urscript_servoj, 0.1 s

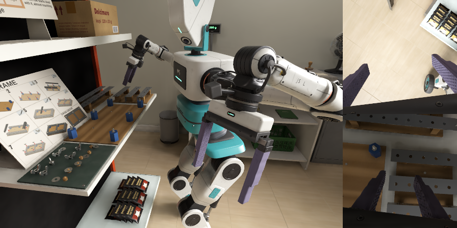R joints 115 79 -84 137 -92 104 -100, 375 -353 132, 40 -20 -89, -44 -90 0, 58. L joints 89 129 -61 123 102 -98 18, 206 545 121, 25 9 -96, 36 -93 0, 128. Torso joints 316. Base. Camera 390 864 435, -21 -89 -40, -97 24 -1
servoj([2.0020, 1.3866, -1.4691, 2.3847, -1.6038, 1.8131, -1.7468]) # right
rq_move(140) # right
servoj([1.5544, 2.2502, -1.0613, 2.1544, 1.7844, -1.7182, 0.3154]) # left
rq_move(0) # left
set_torso([0.316])
set_base([0.000, 0.000, 0.0000])

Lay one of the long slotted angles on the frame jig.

servoj([2.0026, 1.3905, -1.4682, 2.3881, -1.6039, 1.8117, -1.7477]) # right
servoj([1.5518, 2.2468, -1.0599, 2.1538, 1.7830, -1.7194, 0.3182]) # left
set_base([0.000, 0.000, 0.0740])
